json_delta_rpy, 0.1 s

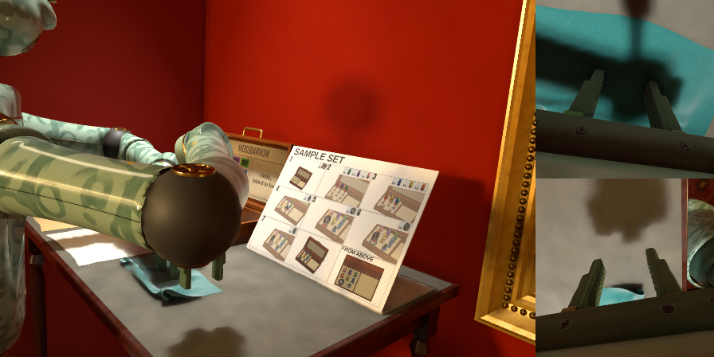R 394 -263 898, 0 0 -100, -100 -9 0, 50. L 430 -32 817, 0 0 -100, 9 -100 0, 50. Base. Camera 86 -869 1200, 57 80 -19, 82 -57 5

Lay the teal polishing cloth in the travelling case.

{"left": {"position": {"x": 0.3, "y": 0.5, "z": -0.6}}}
